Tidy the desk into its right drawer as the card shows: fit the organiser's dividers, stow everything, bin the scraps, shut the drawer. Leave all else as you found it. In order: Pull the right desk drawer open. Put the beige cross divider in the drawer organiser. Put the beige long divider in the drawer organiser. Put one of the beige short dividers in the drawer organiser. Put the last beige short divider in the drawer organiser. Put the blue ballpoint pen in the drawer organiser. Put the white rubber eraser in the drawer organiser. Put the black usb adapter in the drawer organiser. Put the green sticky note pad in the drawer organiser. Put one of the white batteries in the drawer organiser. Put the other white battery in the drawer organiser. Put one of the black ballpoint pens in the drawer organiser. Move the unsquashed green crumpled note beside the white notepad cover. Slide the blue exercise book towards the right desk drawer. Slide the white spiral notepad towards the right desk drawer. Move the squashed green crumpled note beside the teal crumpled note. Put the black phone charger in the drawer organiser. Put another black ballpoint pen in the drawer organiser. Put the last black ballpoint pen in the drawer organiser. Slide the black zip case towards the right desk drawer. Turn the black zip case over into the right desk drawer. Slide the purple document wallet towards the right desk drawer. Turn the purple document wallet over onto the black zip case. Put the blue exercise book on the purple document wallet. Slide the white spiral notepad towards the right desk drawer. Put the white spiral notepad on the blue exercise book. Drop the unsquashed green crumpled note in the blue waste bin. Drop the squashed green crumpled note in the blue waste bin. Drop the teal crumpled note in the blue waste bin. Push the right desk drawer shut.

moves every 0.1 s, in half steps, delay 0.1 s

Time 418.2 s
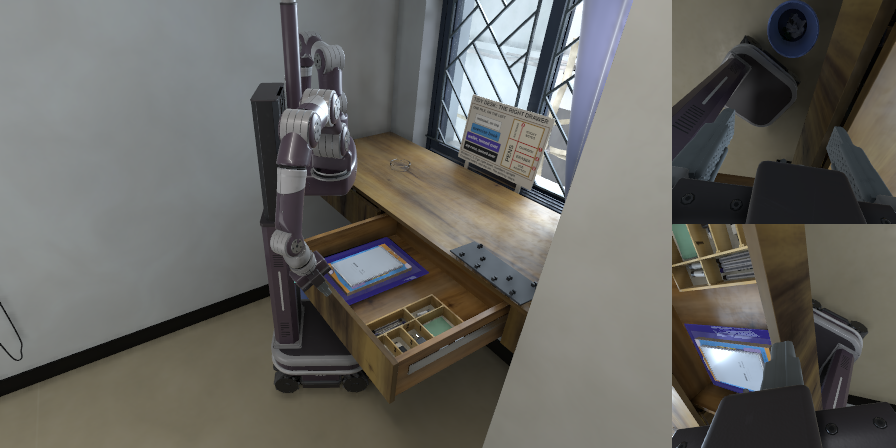C532 R496695467540589524424546455000e482581485 L470687689506599490586500550094e478564677

R502608502
R507608504
R522572511
R534532520
R527508518
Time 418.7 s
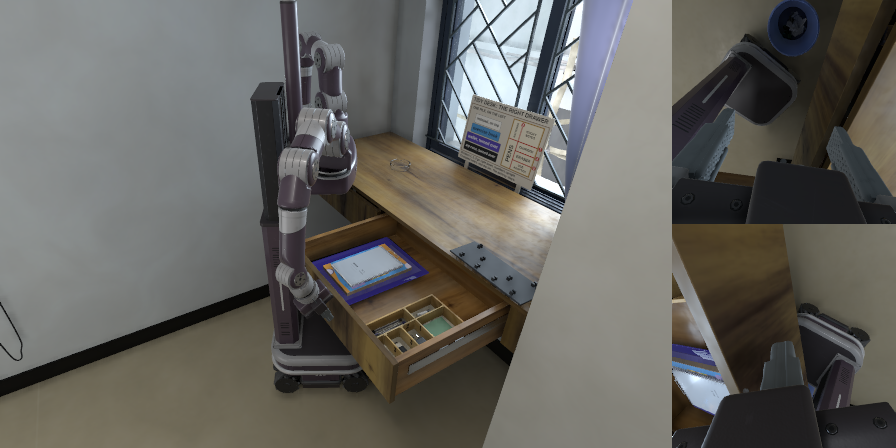C532 R498719468540589524423546455000e480602477 L470687689506599490587500550094e478564678

R512500509
hold
hold
hold
hold
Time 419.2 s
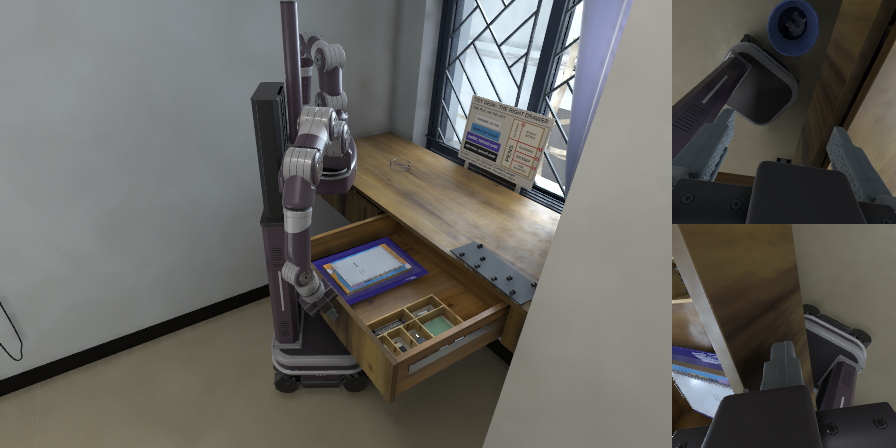C532 R500719470539589523423546455000e483602477 L470687690506599489587500550094e478564677

R504498501
R505498503 L503500505
R505498503
hold
hold
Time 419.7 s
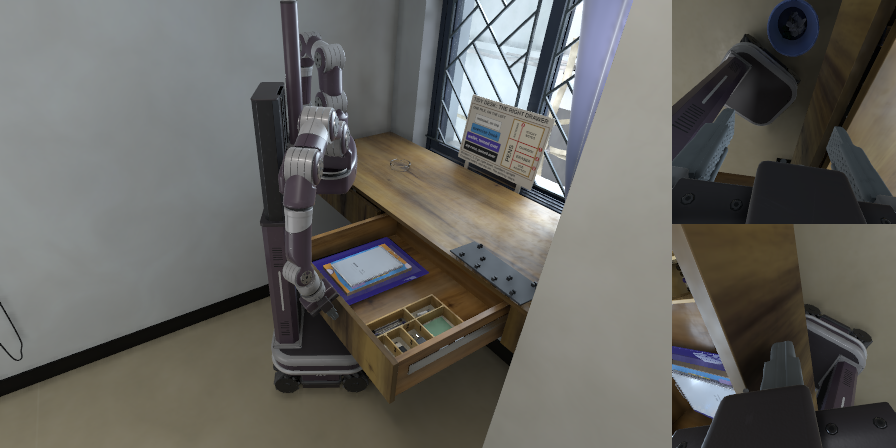C532 R501719470539589523423546455000e483602477 L470687690506599489587500550094e478564678

R520500511
R540500523
R553498530
R563498539
R576498546
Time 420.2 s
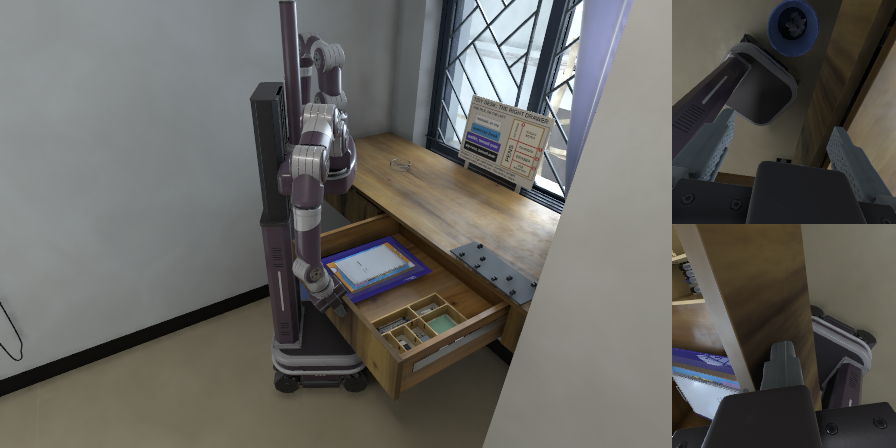C532 R508719474539589523423545455000e488601478 L469687690506599489587500550094e478564678

R585498552
R592498556
R590498555
R588498553
R588498553
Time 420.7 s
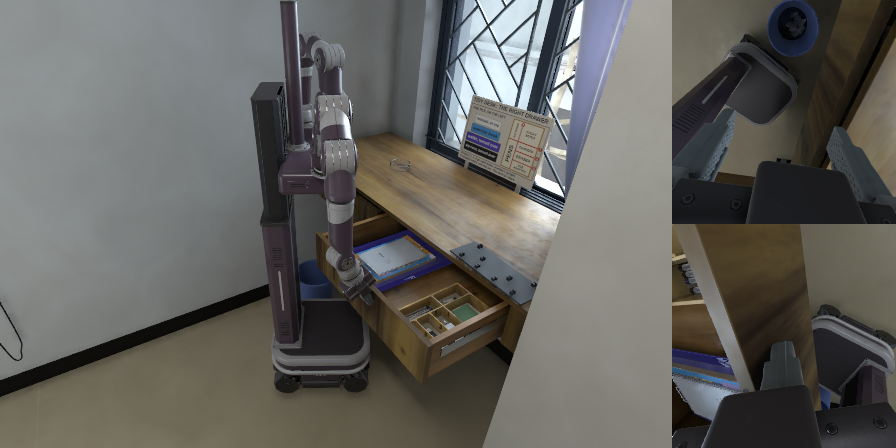C532 R530719487538590522423544455000e505599482 L470687690506599489587500550094e478564678

R590498555
R590498555
R590498555501500496500
R588498553
R588498553e570500543 Le500500498
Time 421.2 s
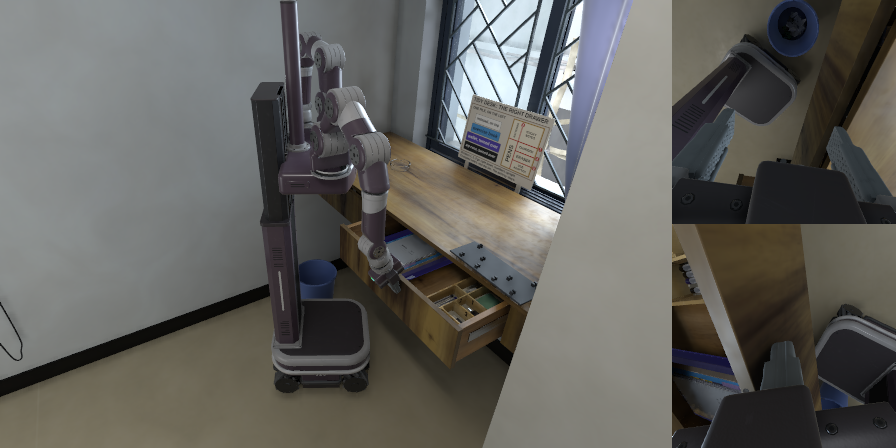C532 R552720500539590522423544455000e525599493 L470687690506599489587500550094e478564678

R590496553502500498500
R590496553
R590498553
R588498553
R583498550
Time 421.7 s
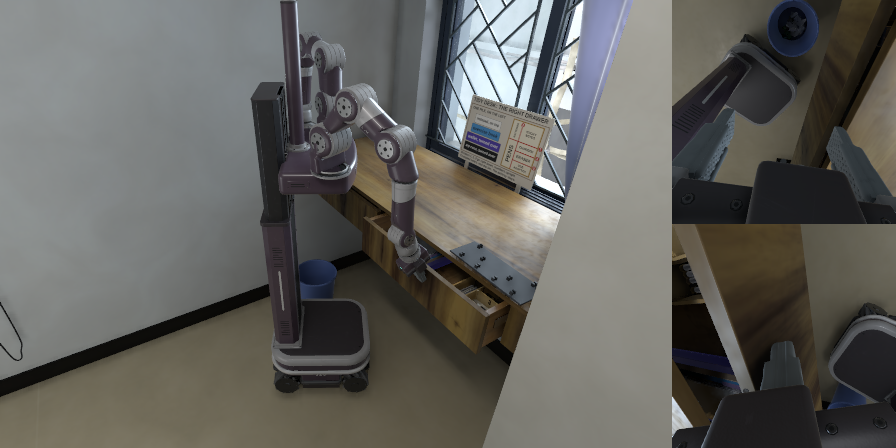C532 R575720513538590522422544455000e543600507 L470687690506599489587500550094e478564677

R566496542
R551496530
R538498523
R536498521
R524498514
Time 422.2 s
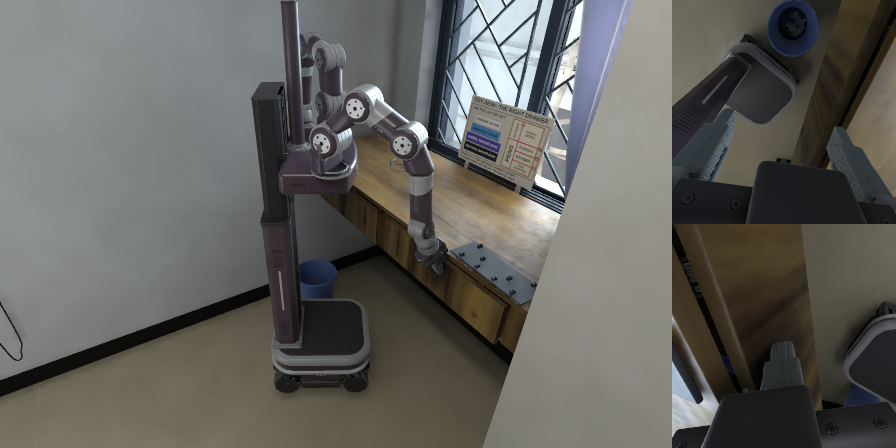C532 R590719522538590522423544455000e552601517 L470687690506599489587500550094e478564677

hold
hold
hold
R507498504
R512498509
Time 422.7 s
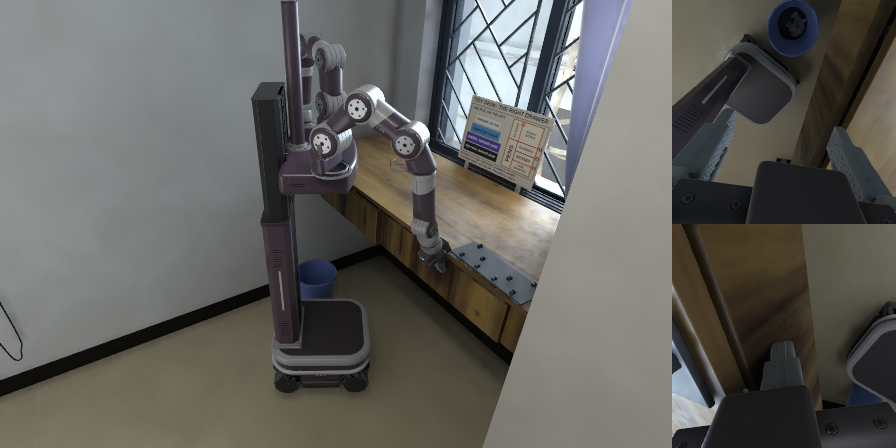C532 R592719523539590522423545455000e554601518 L470687690506599489587500550094e478564677

R518498510
R518498510
R513498507
hold
hold
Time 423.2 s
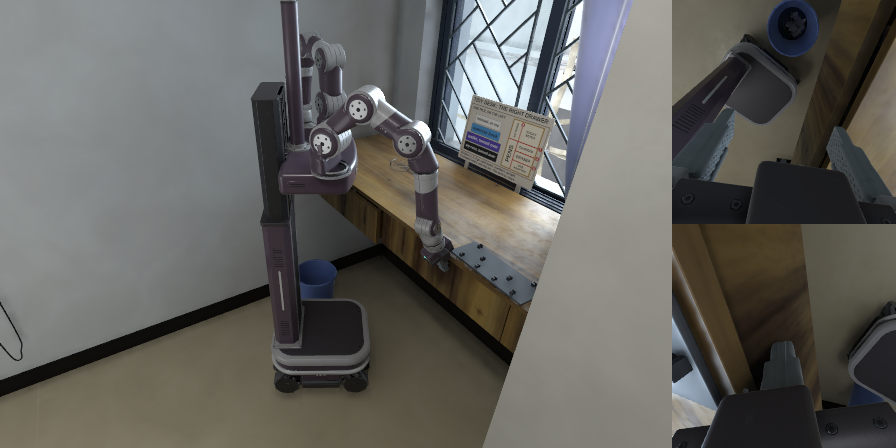C532 R594719525538590522422544455000e556601520 L470687690506599489587500550094e478564677

hold
R484498490
R460494477503500497540
R442478468502500498540
R437458463500500500540
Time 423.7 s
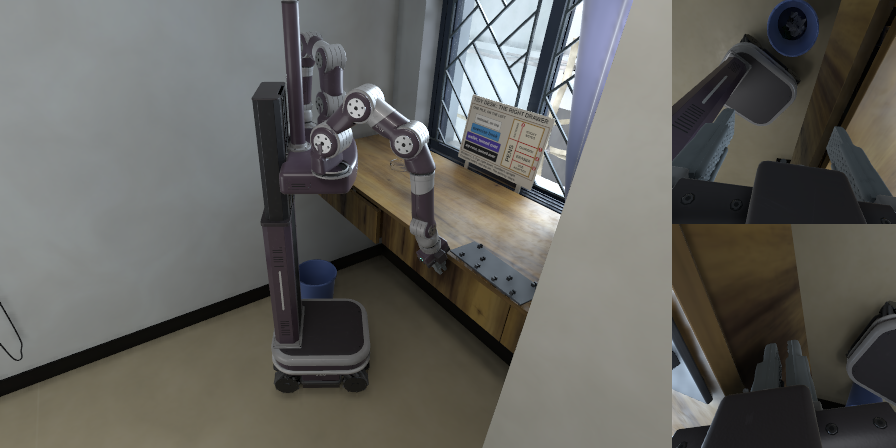C532 R589718522539589523423545455025e553601517 L470687690506599489586500550094e478564677

R439434463500500500540
R443418464500500500540
R444410467500500502515
R447416470
R467448482
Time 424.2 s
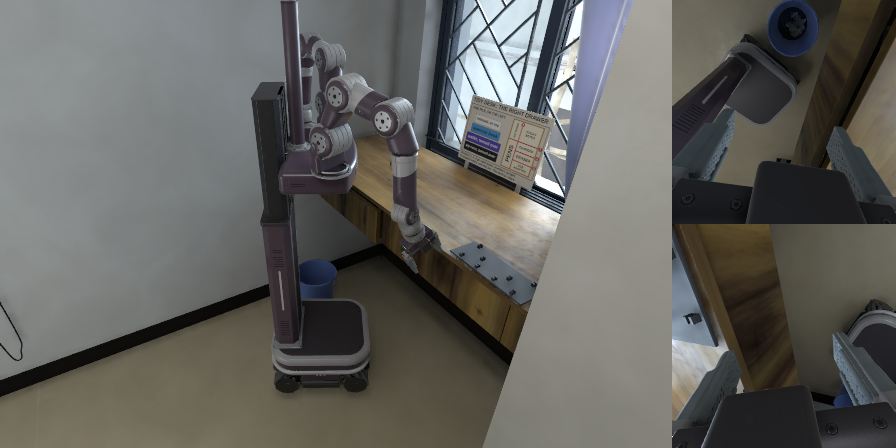C532 R574699513540589522423546455094e540583511 L470687690506599489587500550094e478564678

R487480493
hold
hold
hold
hold
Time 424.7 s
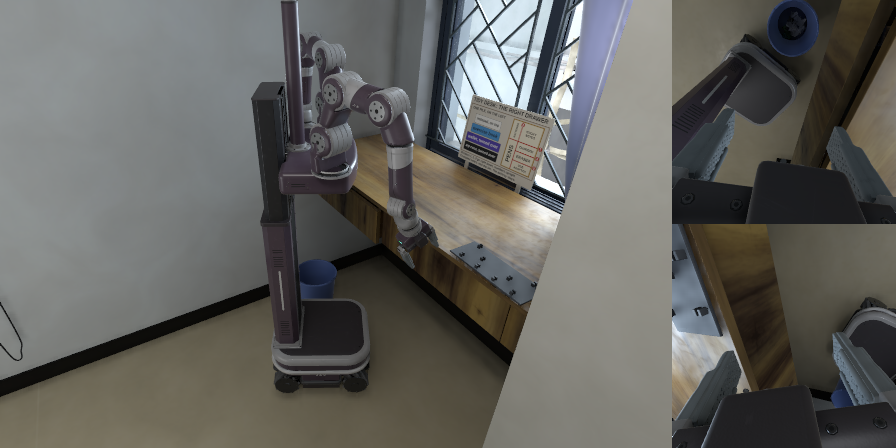C532 R571694511539589523423545455094e536576509 L470687690506599489587500550094e478564677

R498500502
hold
R498500500
hold
hold
hold
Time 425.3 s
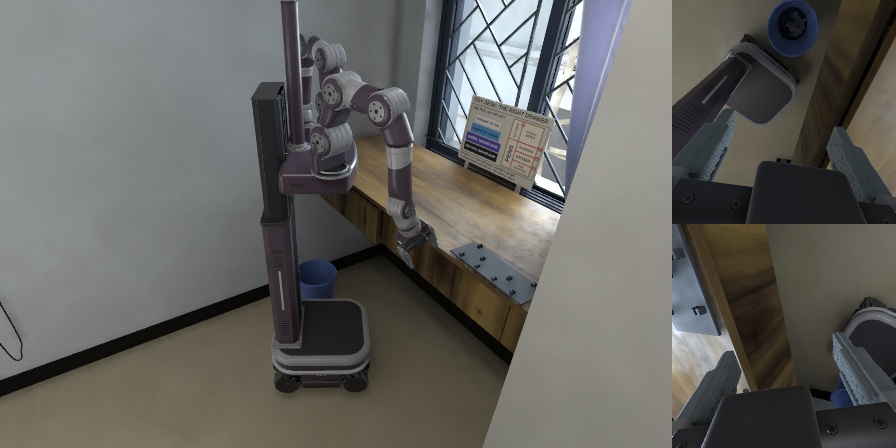C532 R570694511539589523423545455094e536576509 L470687690506599489587500550094e478564677

hold
hold
hold
hold
hold
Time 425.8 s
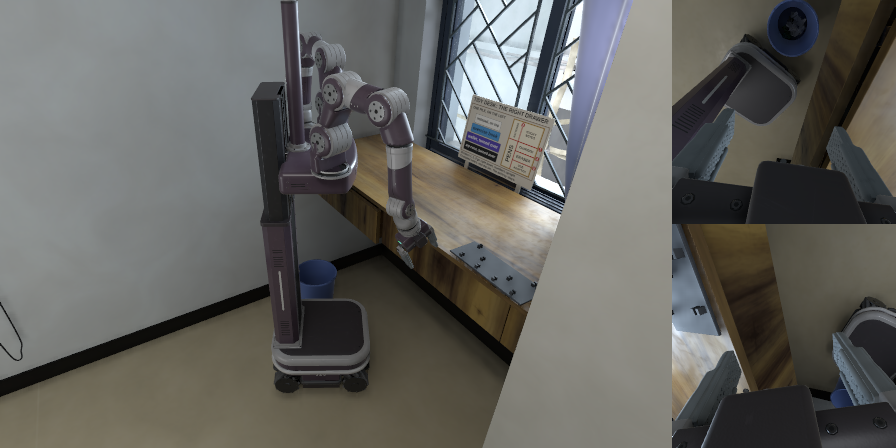C532 R570694511539589523423545455094e536576509 L470687690506599489587500550094e478564677

done
